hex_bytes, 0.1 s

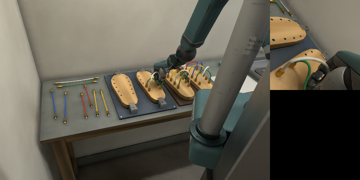R 150 560 797, 3 100 2, -55 0 84, 0, tips 15 41 124, 22 57 125, 4 48 123. Base. Camera 612, 4 61 79, 100 -6 0

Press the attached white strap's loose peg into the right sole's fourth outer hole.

8008047DB800800800FFC8008008008008008008017EE809800800800
